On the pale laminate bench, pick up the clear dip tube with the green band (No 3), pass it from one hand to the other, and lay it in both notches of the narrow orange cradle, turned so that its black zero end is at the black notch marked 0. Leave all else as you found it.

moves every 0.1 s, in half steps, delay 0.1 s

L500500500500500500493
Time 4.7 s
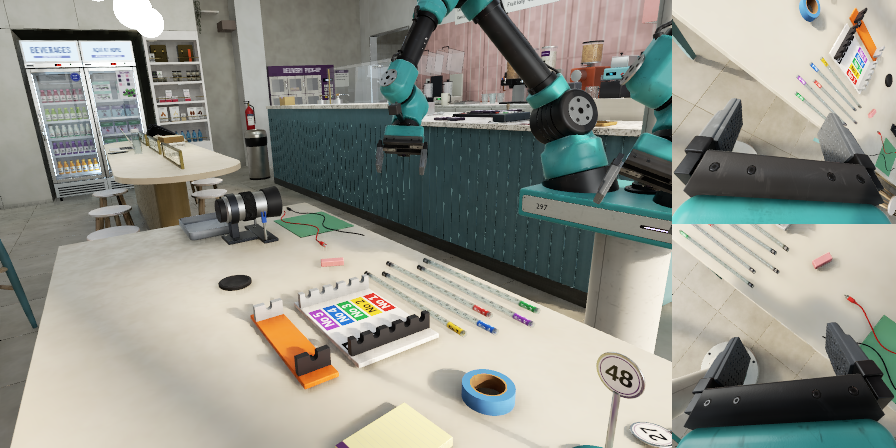C517 R535547513477575438404493526094 L607550402442575468425464555094

L491504502500506497500
L479510506501516494490
L466518508500530490500
L454522512499542488493
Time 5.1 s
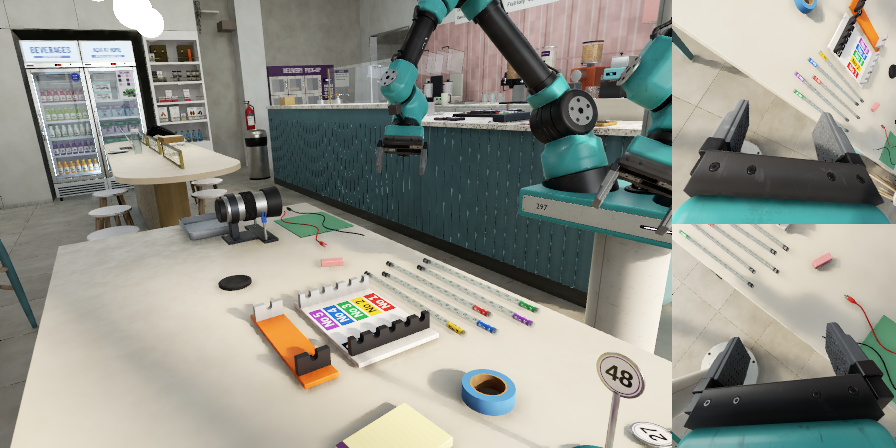C517 R535547513477575438404493526094 L604551403441577474429467562079

L446526515500550490500
L445528516500556490493
L448528514498558491500
L449530516497560492493
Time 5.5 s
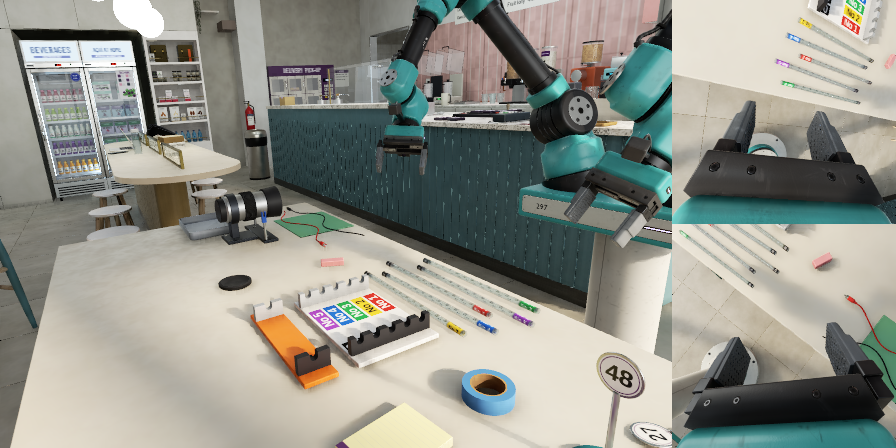C517 R535547512477575438404493526094 L591559406442582499460473587065

L454530515495560494500
L458528514495558496492
L461528514495558496500
L464530515493558498493
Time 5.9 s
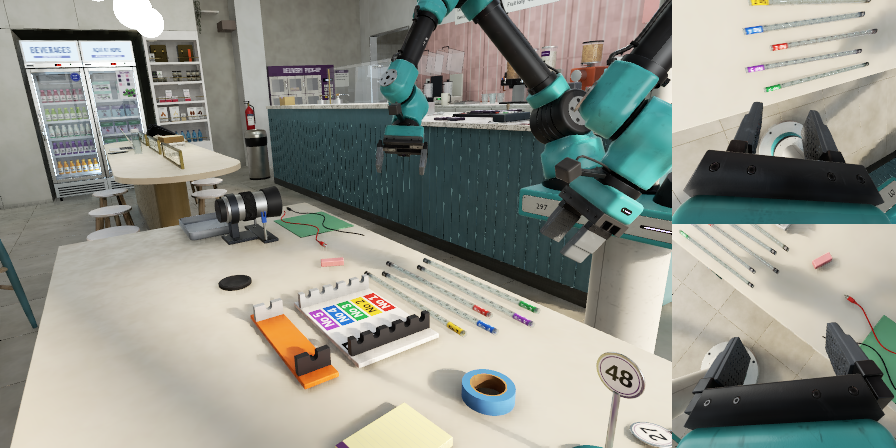C517 R535547512477575438404493526094 L583565408449584518496477597050

L468530514492558503500
L470532513495558506493
L472530513494556509500
L476532515494556512493
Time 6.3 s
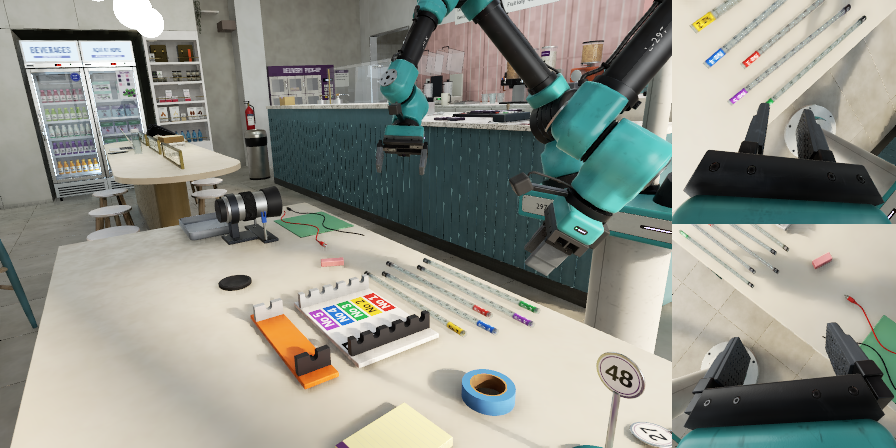C517 R535547513477575438404493526094 L576572411460585535540482590036

L481532514496554515500
L484532512498554517500
L488530511497550520500
L491526512499542518500
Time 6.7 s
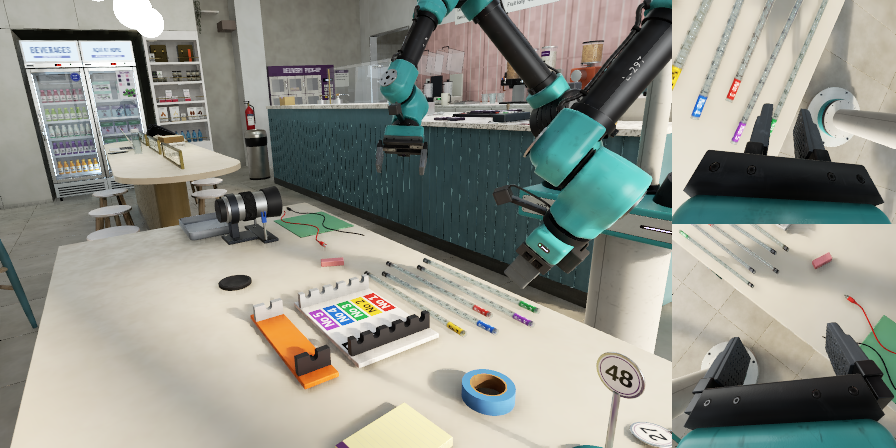C517 R535547513477575438404493526094 L572579414467582548575492566028

L493520508500532513500
L498510504499518508500
L501504502499508506500
L500502500
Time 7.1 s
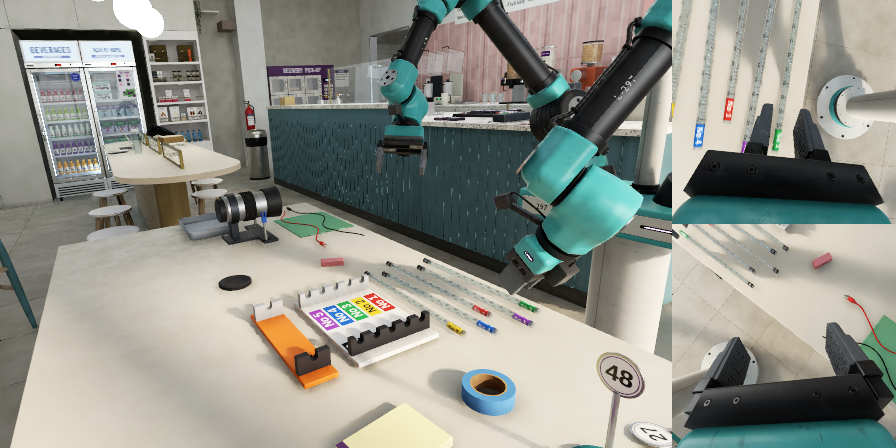C517 R535547513477575438404493526094 L571582416470579553587500549028

hold
hold
L498500501500500500490
L497504502
L495506504
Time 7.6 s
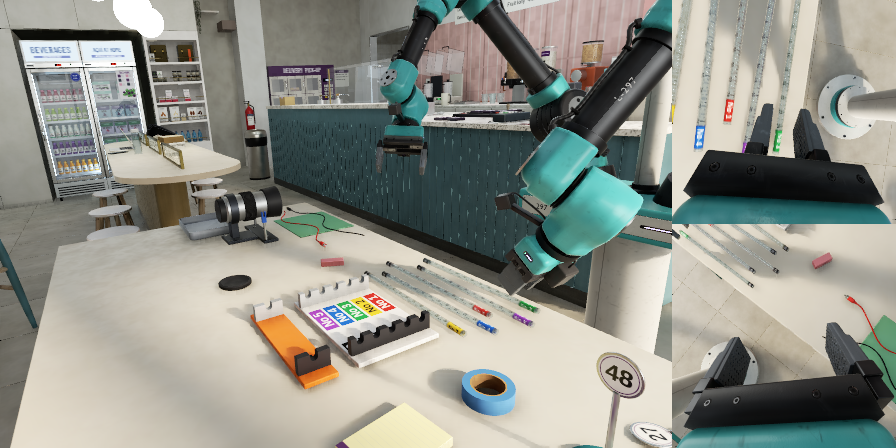C517 R535547513477575438404493526094 L570582416470579554587500548023

L495508504
L497510502
L500510503
L500510503
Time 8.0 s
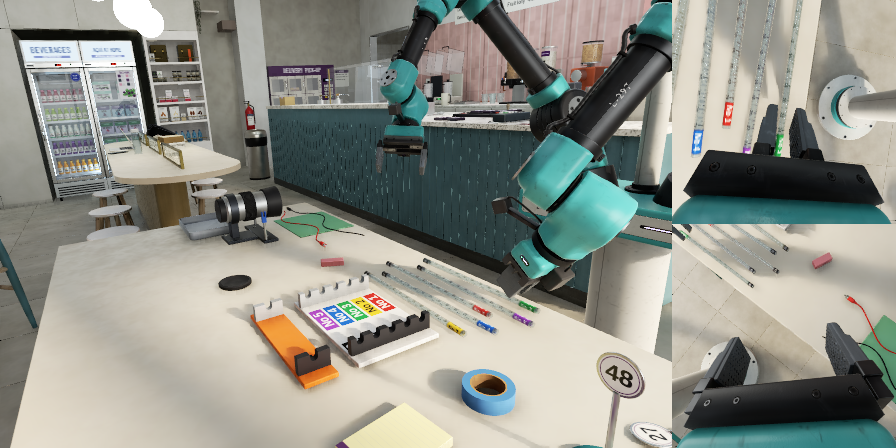C517 R535547513477575438404493526094 L570584417470579554587500549018

L498510501
L499512498
L500510500
L500510500
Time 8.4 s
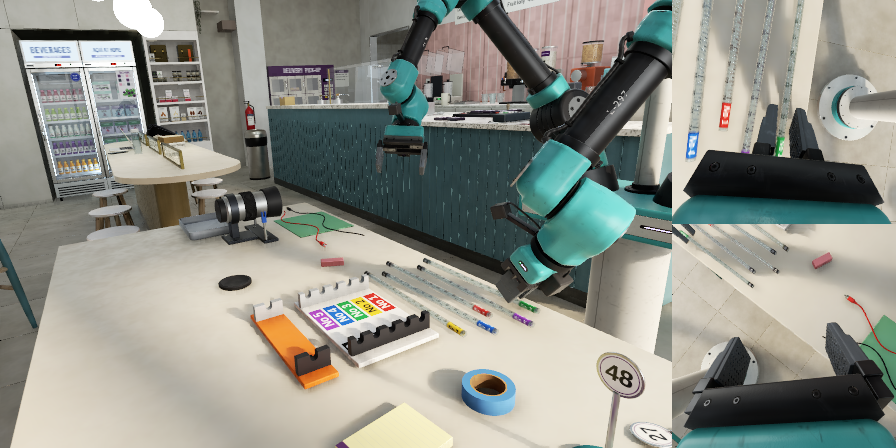C517 R535547513477575438404493526094 L569587417470579554587500549018

L500510500
L500512500
L500500500
hold
hold
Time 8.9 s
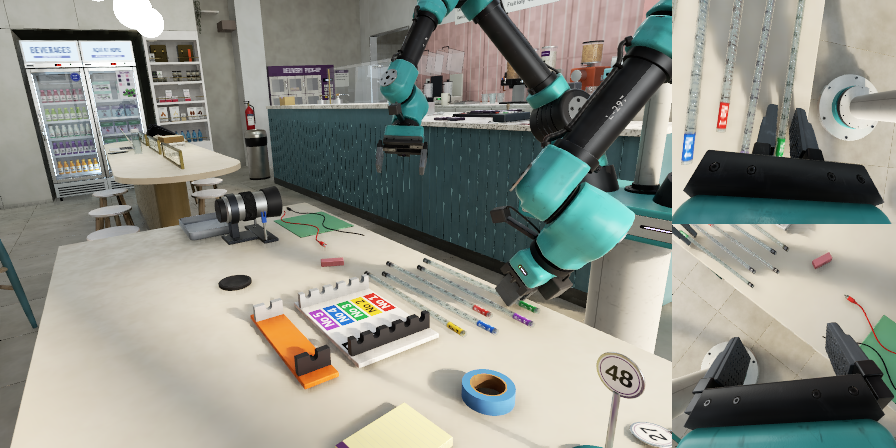C517 R535547513477575438404493526094 L569588417470579554587500549018

hold
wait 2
L500500500500500500482
hold
hold
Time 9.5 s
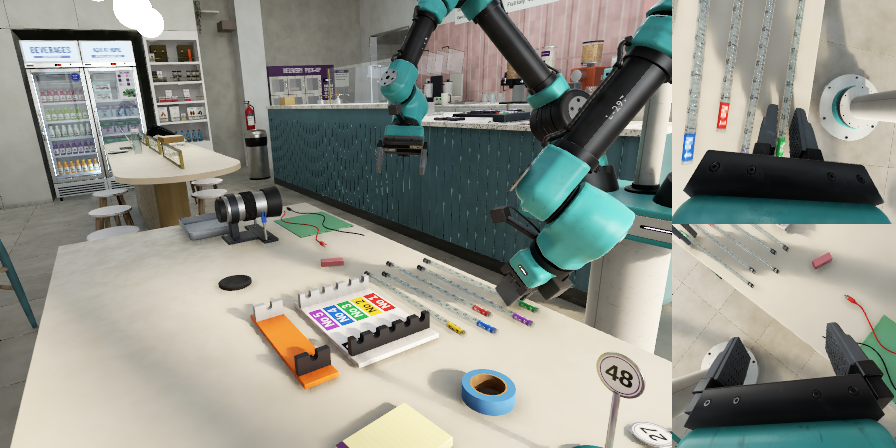C517 R535547513477575438404493526094 L569588417470579554587500549013

L501500502
hold
L500500500
hold
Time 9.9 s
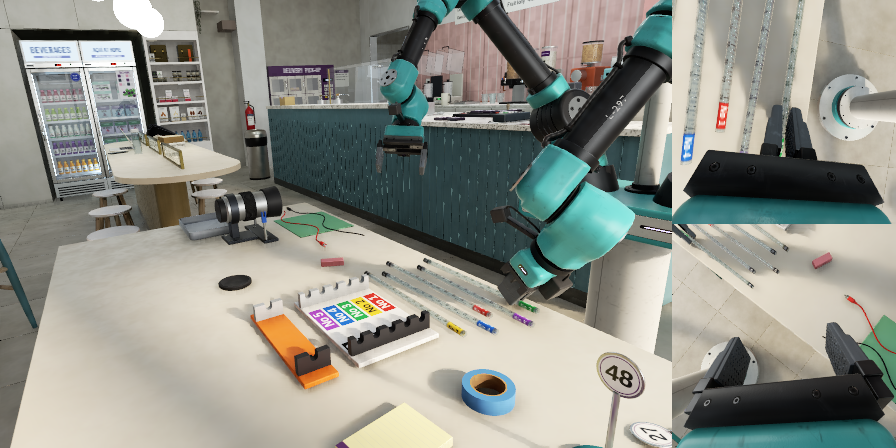C517 R535547513477575438404493526094 L569588417470579554587500549009

hold
R495498484499502496493 L500484500
R488498464497504492486 L498466501502498499500
R480496443494508489500 L494444502506492498500
R473496428495510486492 L490430503512482496500
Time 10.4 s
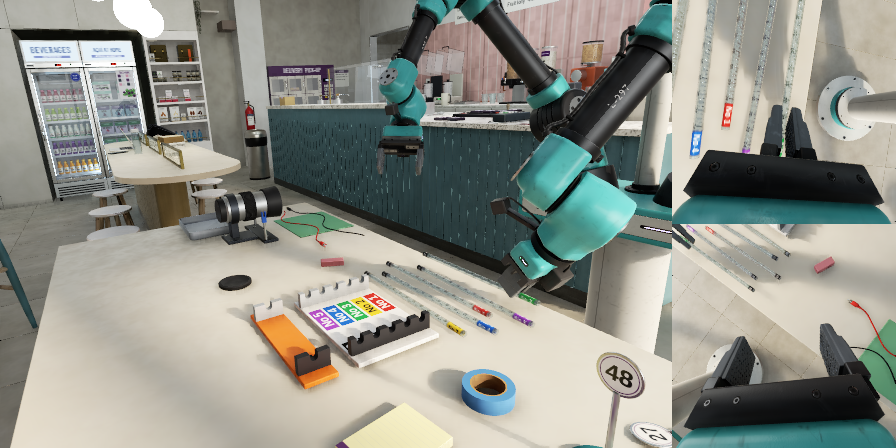C517 R533547507479575438404497529080 L569583417470579554587499550009

R470494410494512482500 L485432504520466493500
R468494404492514479493 L480446507527454490500
R468496401490516477500 L475456506530450490500
R467496400490518477493 L470462507530448490500
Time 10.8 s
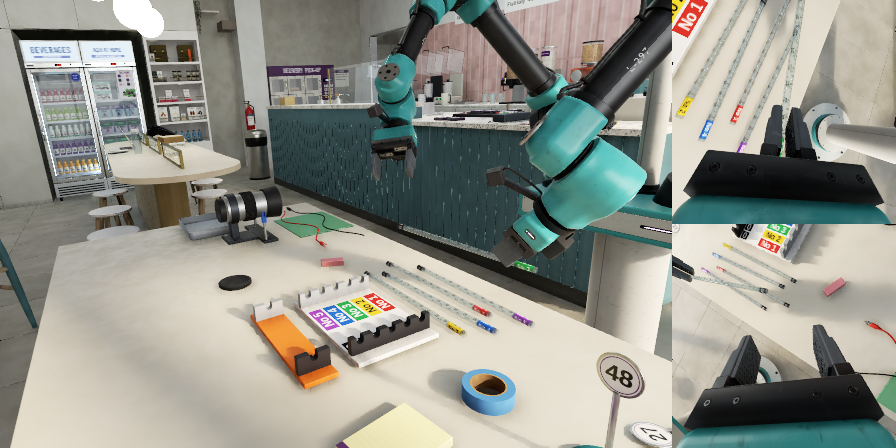C517 R527546487484575435408513538065 L565569418459572556569485571009

R466498395491518474500 L466466508532446489500
R467498397490518473493 L463472510530448490500
R466502395488520471500 L458476511530448490500
R470504400487522472494 L457478512530448490500
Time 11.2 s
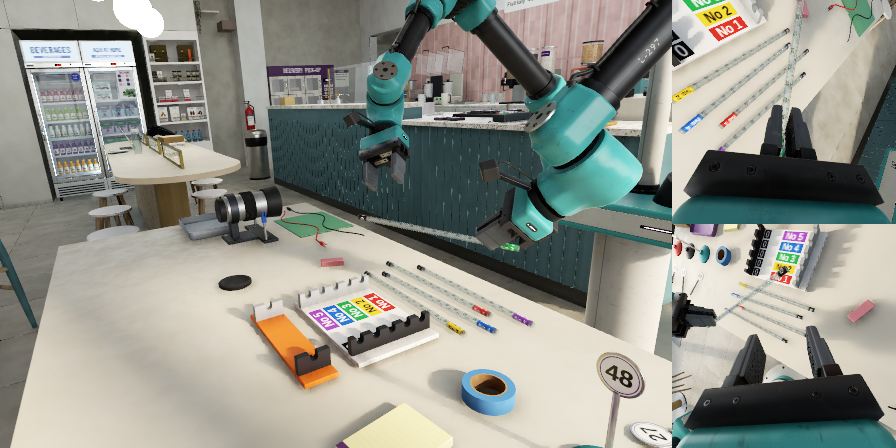C517 R520546464490573432419533548051 L557562420442563551534462586009

R470508397486524468500 L450482513532446489500
R473508400486524465493 L446484515530448490500
R474516402484526462500 L440488517530448490500
R479518408483528460500 L440490517529450488500
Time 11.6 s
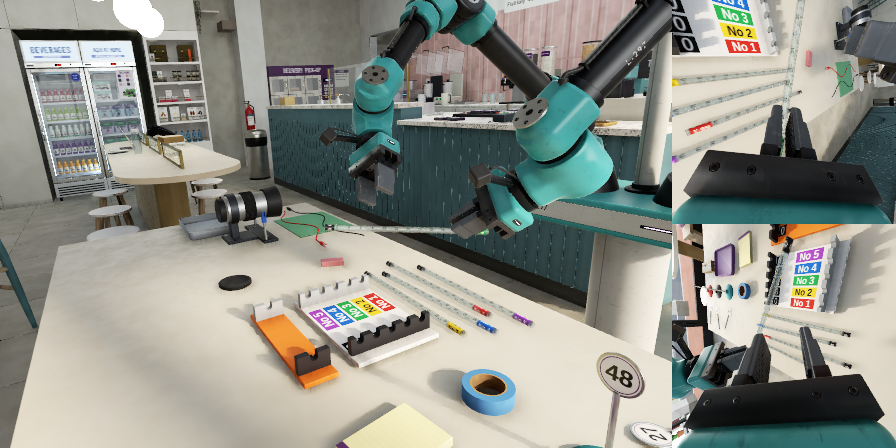C517 R514547441495568427440557557038 L546558423428558539496441580009

R485520426484526465500 L445494516526456491500
R492518449486522471500 L452496516521462494500
R493516470492516479500 L466500511514474495500
R496510485496510488500 L479498506508486497500
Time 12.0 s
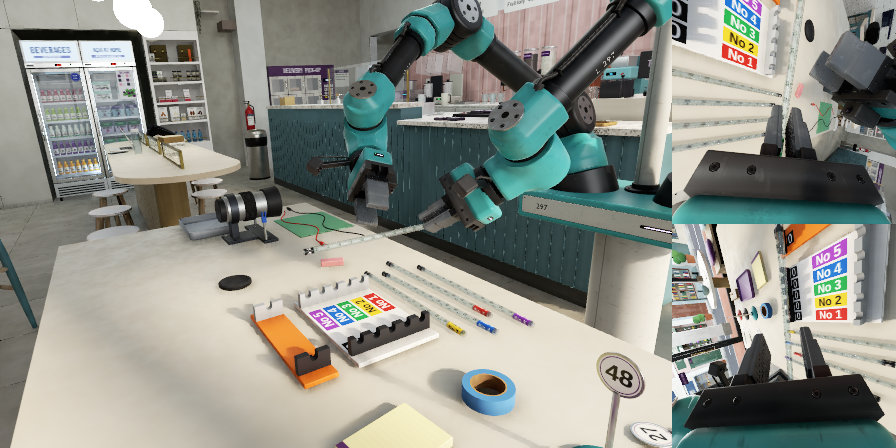C517 R511552427497561421468575558038 L534557426421557525468428562009

R499502496496504495500
L497500500
R500500500 L500500500500500500500
hold
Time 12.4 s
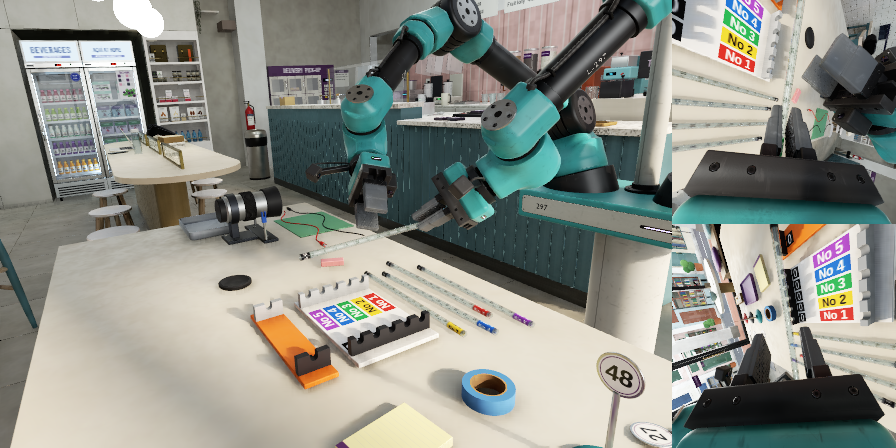C517 R511553425497560420472577558038 L532557427421557523465427559009

R499502498
R496510495
R493518488
R493524480
R495524476500500500486
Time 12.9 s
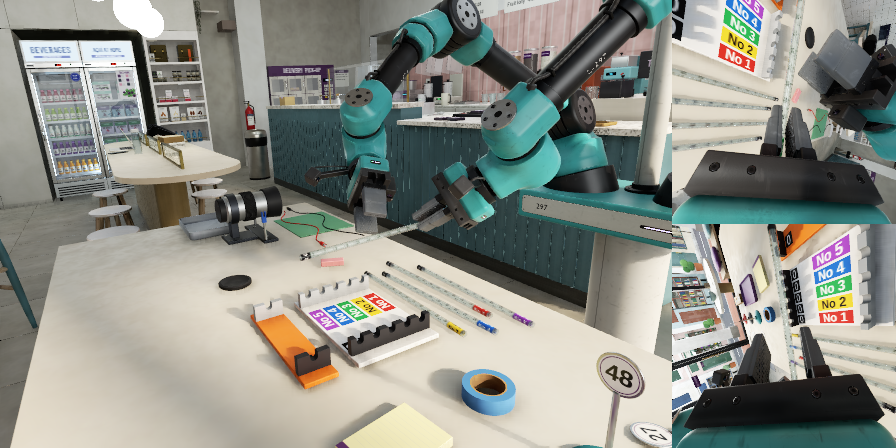C517 R510555424497560420472577558038 L532557427421557523465427559009

R497520480
R499510488500502500500
hold
R500502497
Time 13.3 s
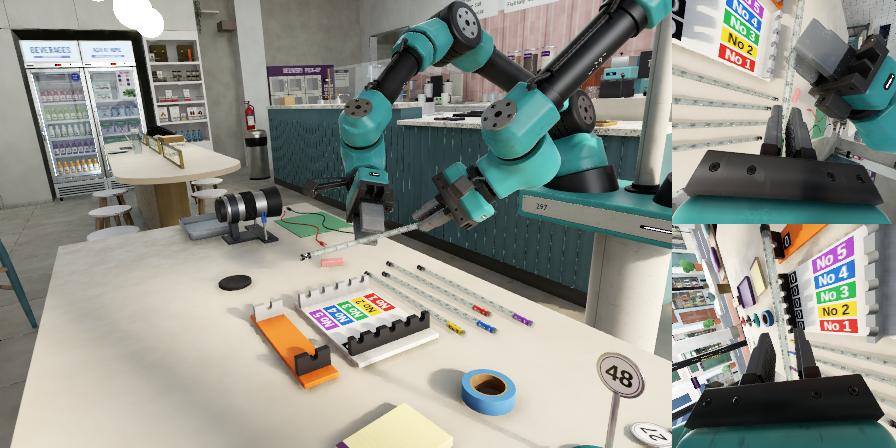C517 R509559420497560420473577558024 L532557427421557523465427559009

R499500498
R500500500500500500476
hold
hold
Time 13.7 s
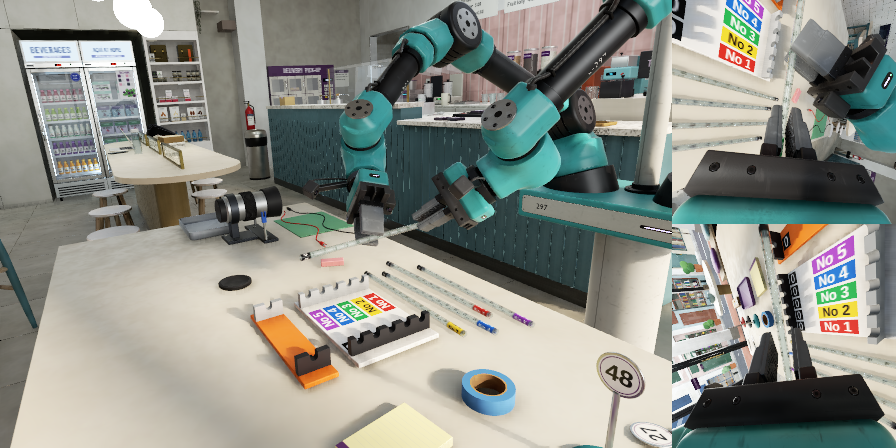C517 R509559420497560420473577558015 L532557427421557523465427559009

hold
hold
hold
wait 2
L500500500500500500513
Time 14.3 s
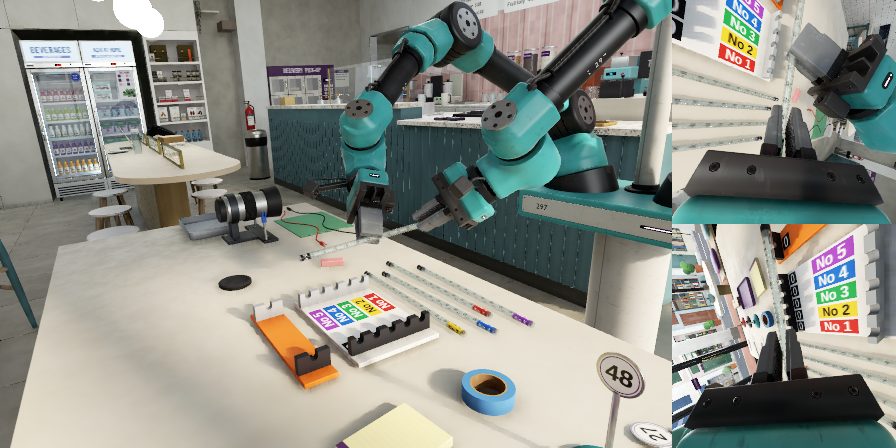C517 R509559420497560420473577558008 L532557427421557523465427559009

hold
hold
hold
L502494496500500500514
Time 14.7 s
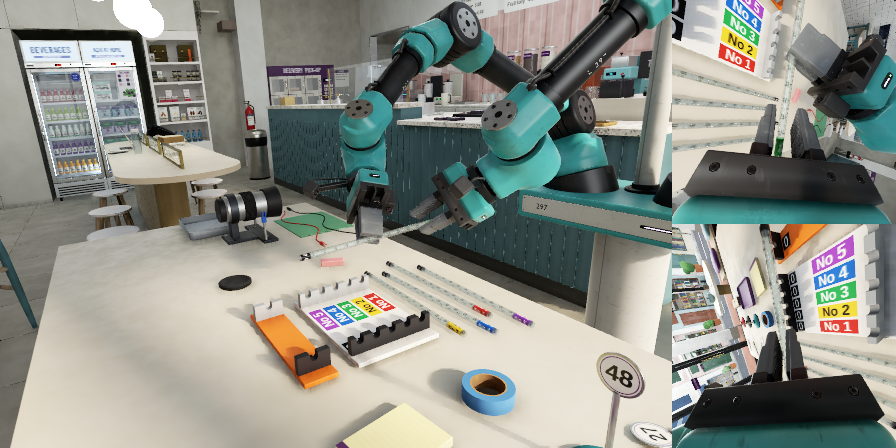C517 R509559420497560420473577558008 L532557427421557523465427559022

L506486485
R498500497501498504500 L514476472500500500520
R494502492501494512500 L524466462
R488500484502488523500 L534464455500500500520
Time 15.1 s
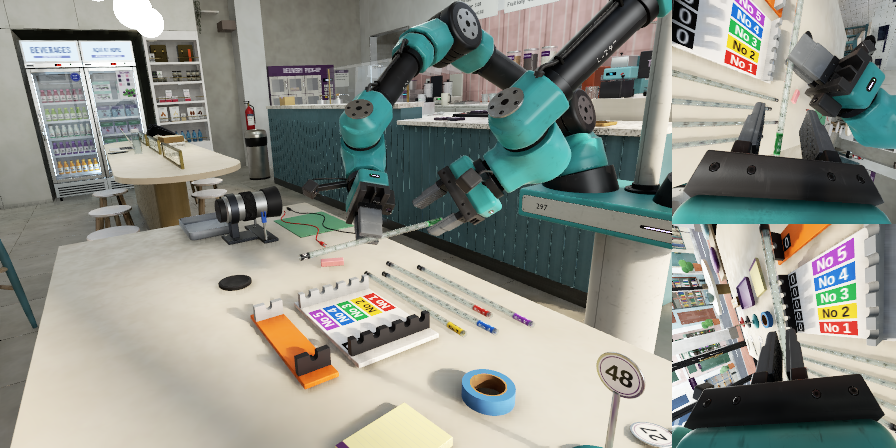C517 R509559419496560420470576558008 L535553422421557523465427559049

R483498478504482535500 L542464446
R478496471505478546500 L548470444500500500519
R476492471506476551500 L548482454
R474488469506474555500 L542490463500500500521
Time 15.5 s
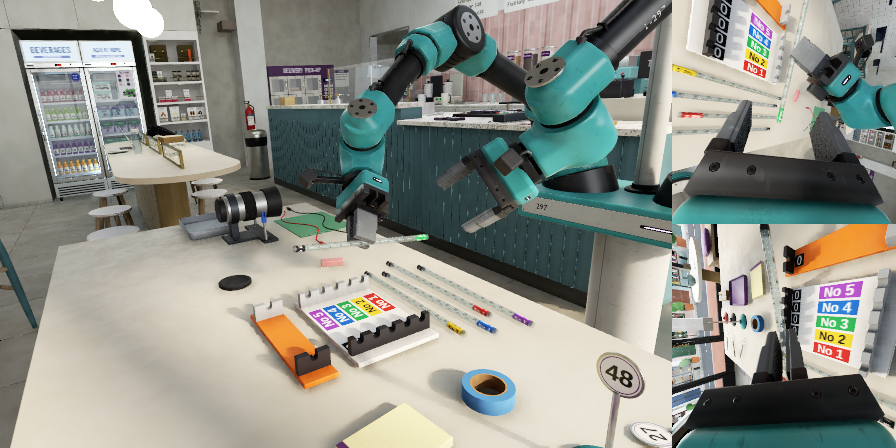C517 R505559414491560421442561553008 L545546411421557523465427559077

R473486470506474555500 L532496473
R474488469509474556500 L521498482
R474490472511474554500
R475492474510476553500
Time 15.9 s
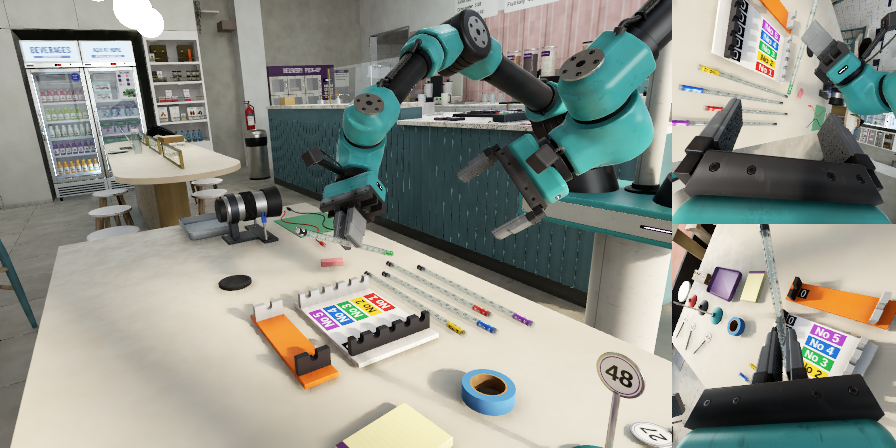C517 R499556407482559422413527540008 L551545406421557523465427559094

R474496472511474554500
R475502474514476555500
R475508476514476555500
R476516478515474554500
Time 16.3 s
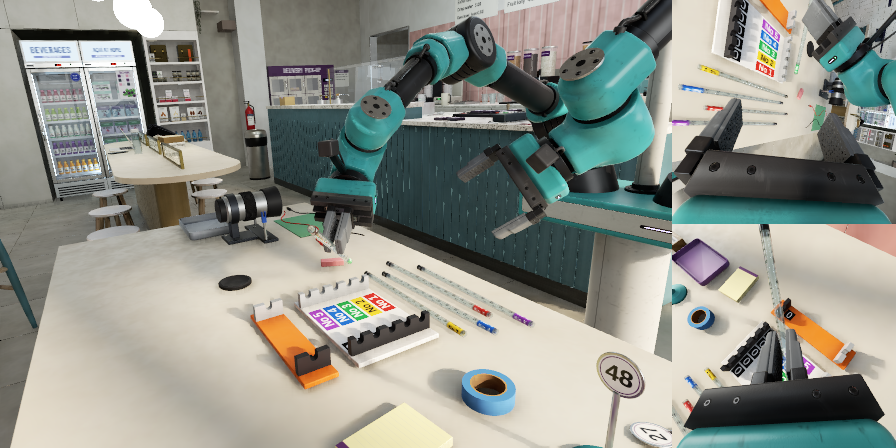C517 R493556400472557422404479519008 L551545406421557523465427559094

R474522479517476552500
R474530479518476554500
R477536482520476553500
R477542482520478553500
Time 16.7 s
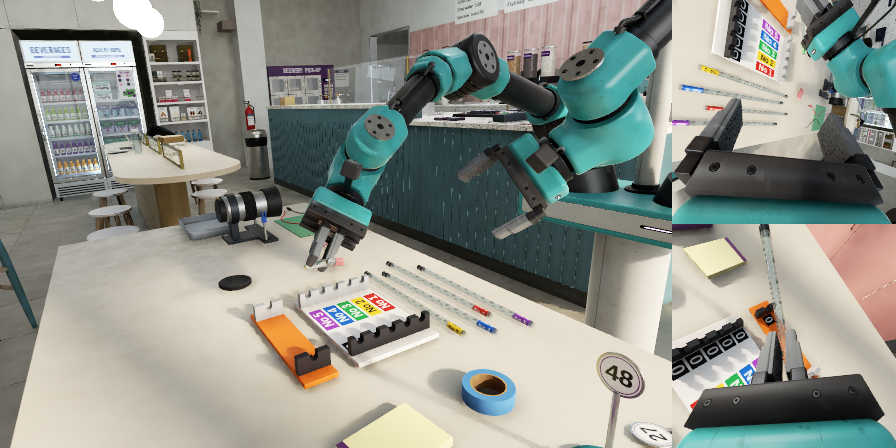C517 R488561396465554424417445499008 L551545406421557523465427559094

R477544482521478552500
R476550485522480549500
R476550488516486541500
R479542488508492527500
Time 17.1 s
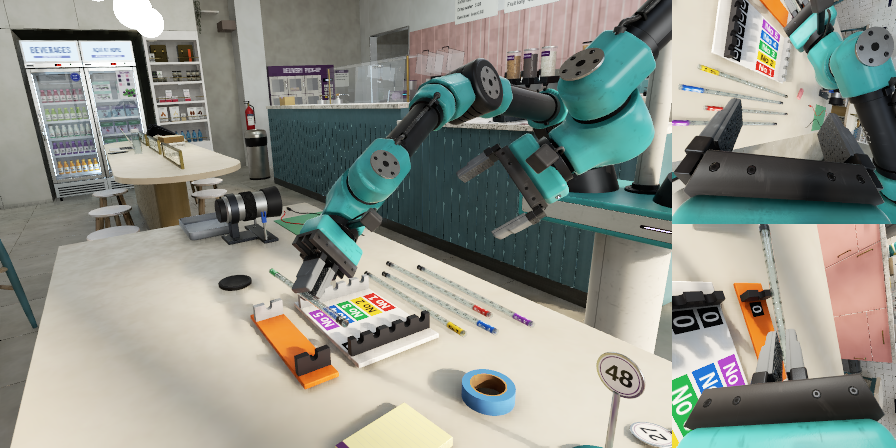C517 R482572392456551426448419475008 L551545406421557523465427559094

R486532491502498513500
R491522494
R493512498498502501500
hold
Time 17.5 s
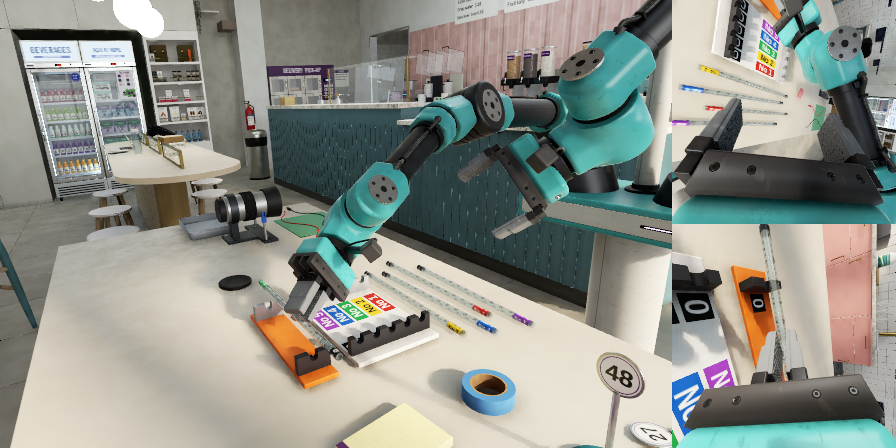C517 R480577391454549426453416474008 L551545406421557523465427559094

hold
hold
R500502500
R499506498
R496508498
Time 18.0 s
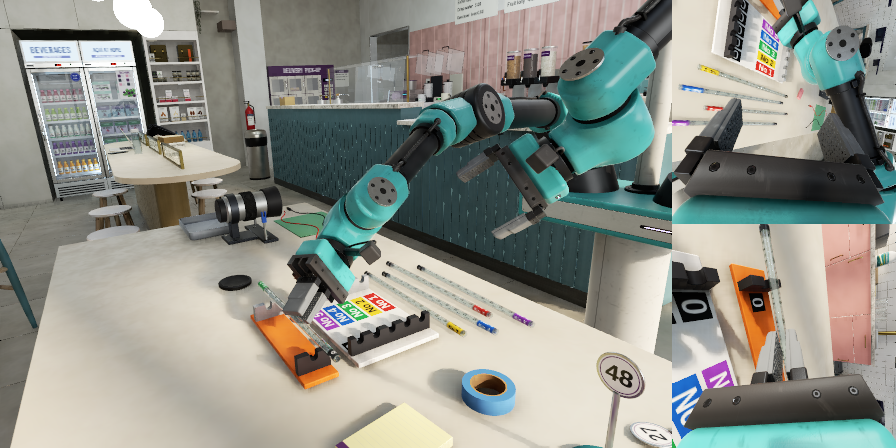C517 R480578391453548426453415475008 L551545406421557523465427559094

R495508496
R495508496
R495508496
R495508496
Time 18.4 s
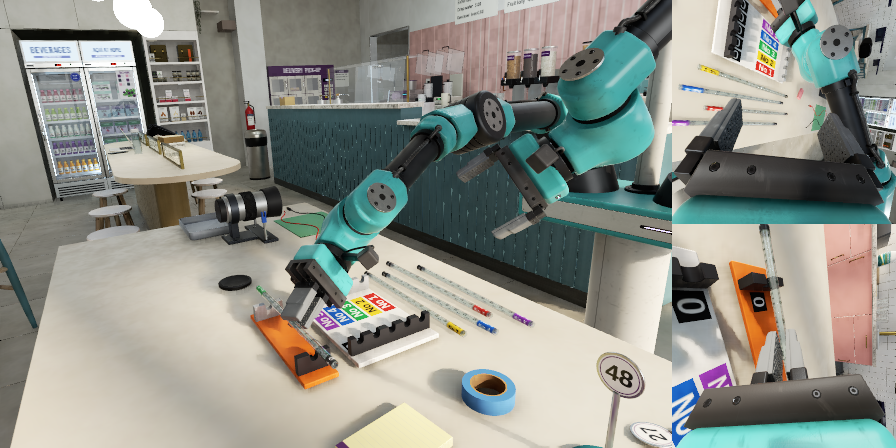C517 R479579390453548426453416475008 L551545406421557523465427559094

R493508498
R493508498500498500500
R493506498
R496508498
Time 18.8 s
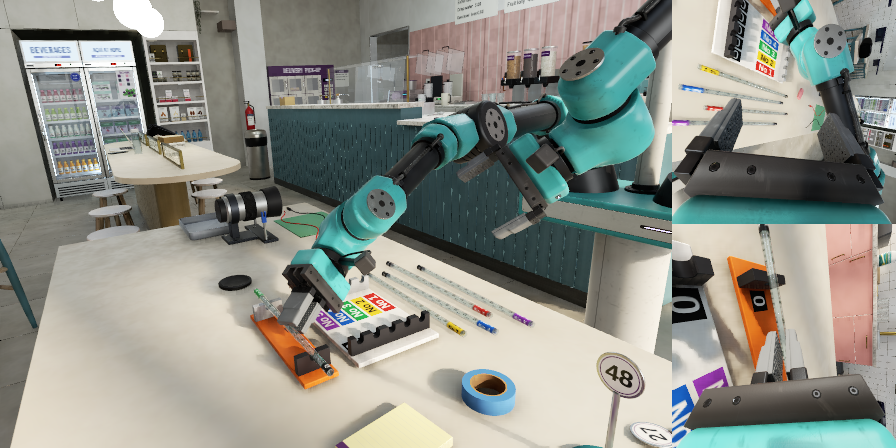C517 R477581389453548426453415474008 L551545406421557523465427559094

R502512499
R502510499
R500512500501502502500
R500512500
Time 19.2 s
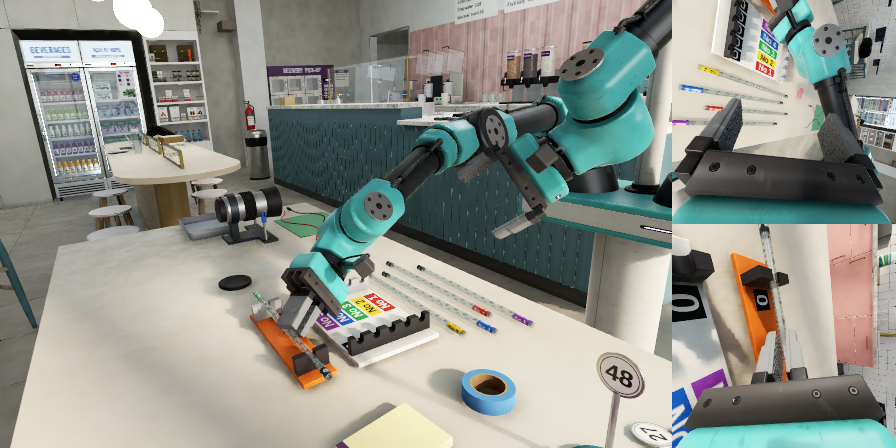C517 R477582389454548425453415475008 L551545406421557523465427559094

R503512500502500499500
hold
R500512500
hold
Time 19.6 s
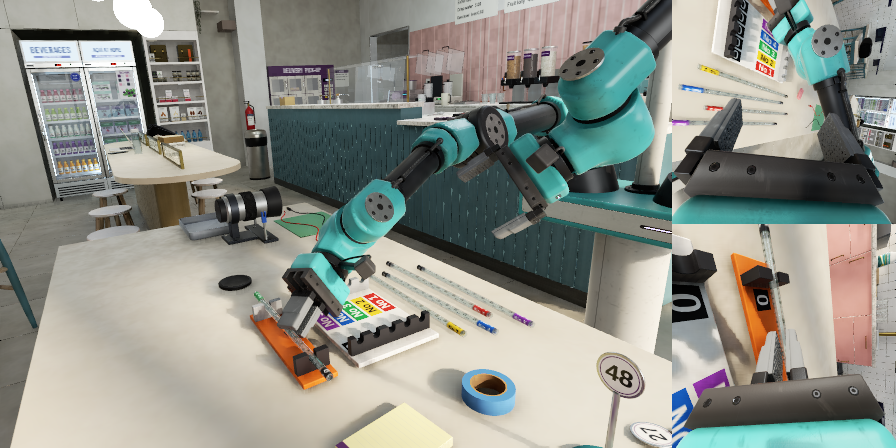C517 R477582389453548426454415475008 L551545406421557523465427559094

hold
R500508500
R503506500502500499510 L500502500
R503504500502500499506
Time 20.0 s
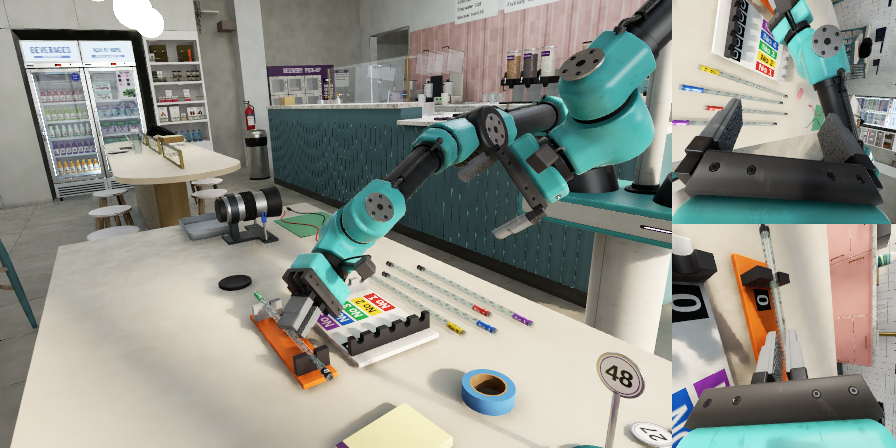C517 R477582389453548426454415475008 L551545406421557523465427559094

hold
hold
R501500502
R508496504
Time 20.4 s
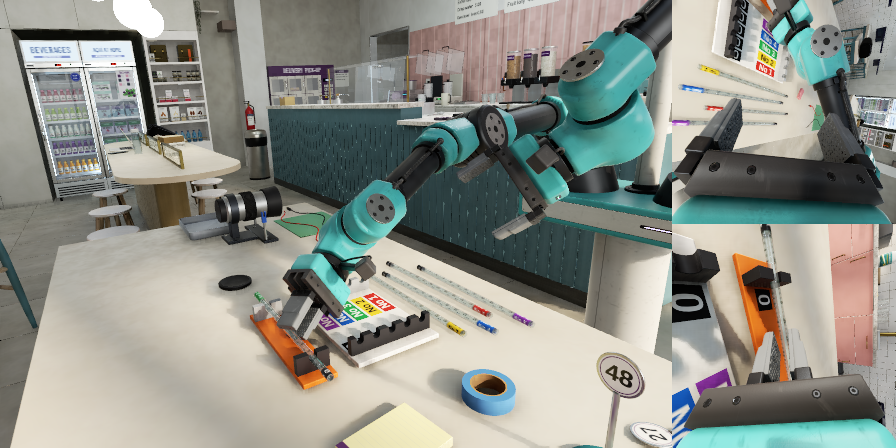C517 R478583390453548426453415474014 L551545406421557523465427559094

R516488508500500497508
R525478516506500488500
R534472525512500479520
R539464528514500475500
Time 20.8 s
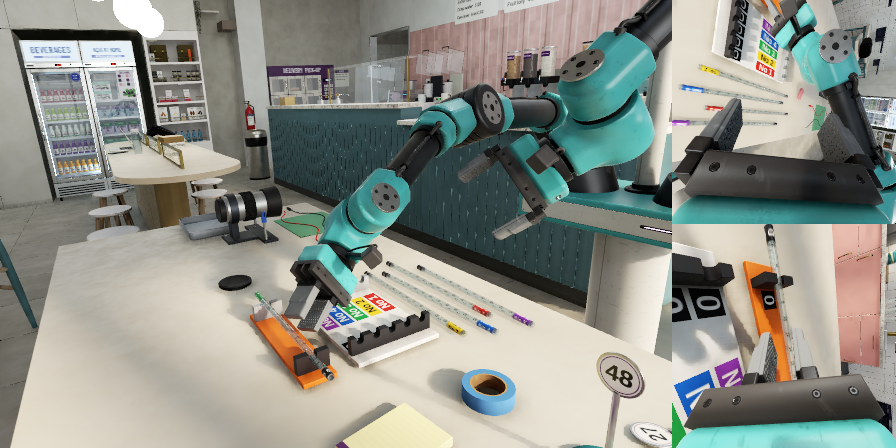C517 R482579392457553427448419472026 L551545406421557523465427559094

R540458533516500471540
R539452536519500468540
R538448537519500468540
R531452532514500472537
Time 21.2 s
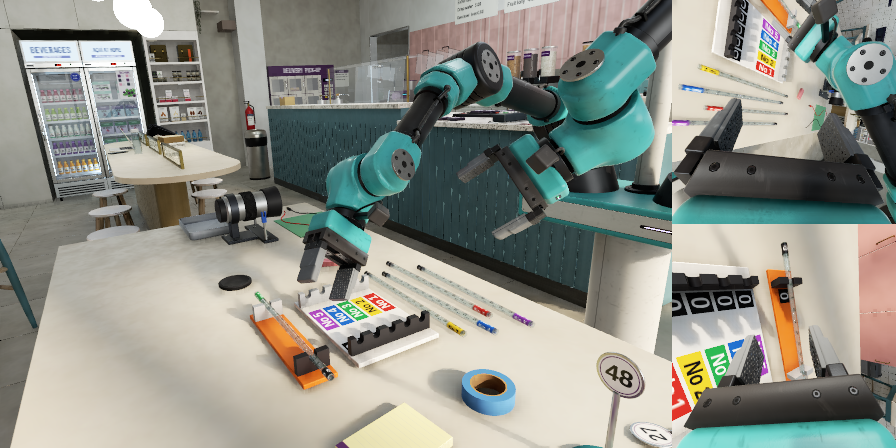C517 R491570400470570435433436463062 L551545406421557523465427559094

R522460526510500477500
R511480514508500487500
hold
R500500500
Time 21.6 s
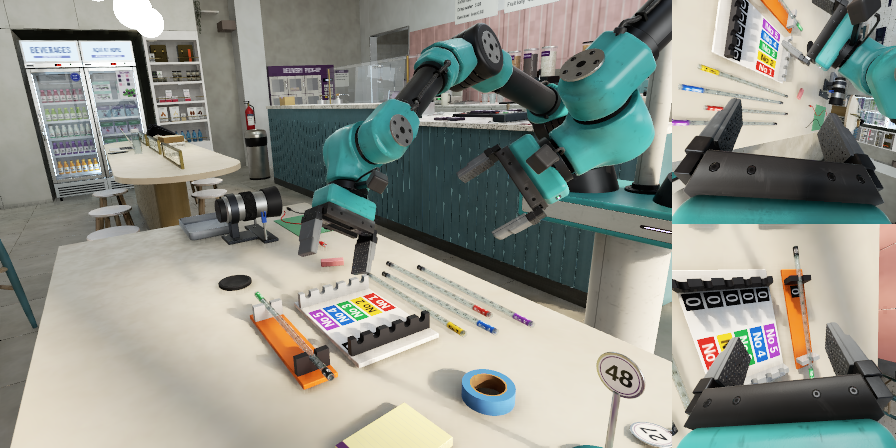C517 R495563404479578440425449459094 L551545406421557523465427559094

hold
hold
hold
hold
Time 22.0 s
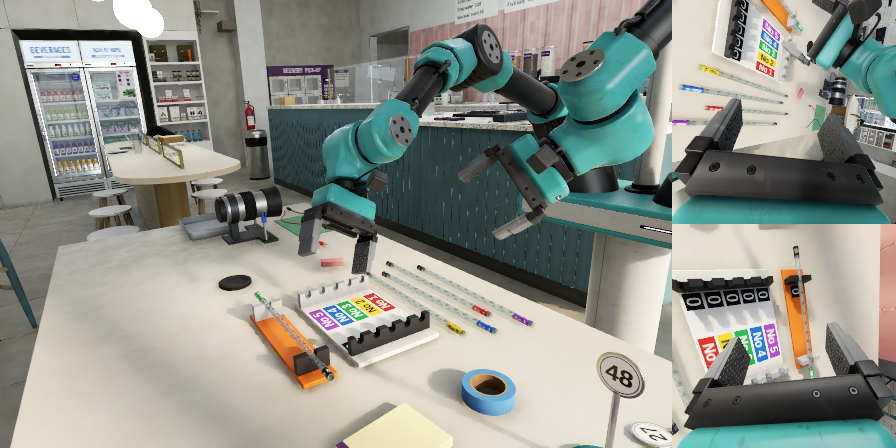C517 R495563404480578440425449459094 L551545406421557523465427559094

hold
hold
hold
hold
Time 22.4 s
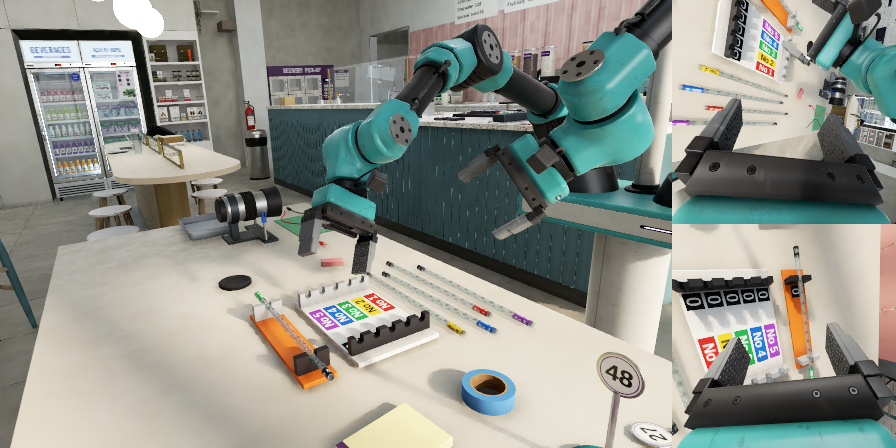C517 R495563404480578440425449459094 L551545406421557523465427559094

done
